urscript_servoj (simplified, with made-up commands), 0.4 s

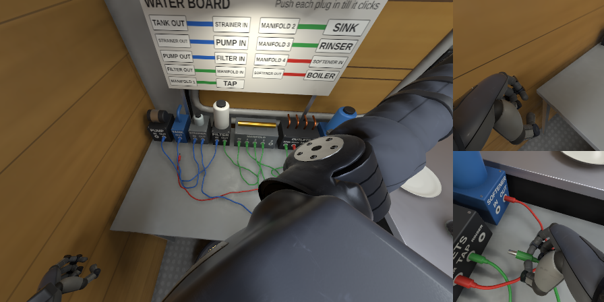R joints 42 108 -122 113 11 -43 -141, 93 -634 66, 48 -18 -86, -72 -63 -27, 2, tips 16 34 106, 18 57 108, 7 45 63, -10 43 56, -22 42 51. L joints -32 37 5 139 23 -56 59, 368 242 152, 18 -46 -87, -93 -36 0, 14, tips 17 -27 106, 17 -67 108, 7 -43 75, -10 -40 66, -22 -39 59. Torso joints 802. Base. Head -43 54. Camera 103 -49 703, 43 -40 -81, -68 -73 0
right: servoj([0.7300, 1.8799, -2.1313, 1.9756, 0.1839, -0.7446, -2.4658])
right: rq_move(249)
right: set_thumb([0.016, 0.034, 0.106])
right: set_index([0.018, 0.057, 0.108])
right: set_middle([0.007, 0.045, 0.063])
right: set_ring([-0.010, 0.043, 0.056])
right: set_little([-0.022, 0.042, 0.051])
left: servoj([-0.5596, 0.6502, 0.0842, 2.4302, 0.4073, -0.9823, 1.0296])
left: rq_move(219)
left: set_thumb([0.017, -0.027, 0.106])
left: set_index([0.017, -0.067, 0.108])
left: set_middle([0.007, -0.043, 0.075])
left: set_ring([-0.010, -0.040, 0.066])
left: set_little([-0.022, -0.039, 0.059])
set_torso([0.802])
set_base([0.000, 0.000, 0.0000])
set_head([-0.7526, 0.9477])

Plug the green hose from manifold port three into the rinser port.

right: servoj([0.6818, 1.7722, -2.0576, 1.7394, 0.3249, -0.5804, -2.5703])
right: rq_move(253)
right: set_thumb([0.017, 0.047, 0.099])
right: set_index([0.021, 0.044, 0.100])
right: set_middle([0.007, 0.044, 0.063])
right: set_little([-0.021, 0.042, 0.051])
left: servoj([-0.5617, 0.6503, 0.0855, 2.4304, 0.4075, -0.9807, 1.0292])
left: rq_move(218)
left: set_index([0.017, -0.066, 0.108])
left: set_little([-0.021, -0.039, 0.059])
set_base([0.000, 0.000, 0.0005])
set_head([-0.7498, 0.9477])
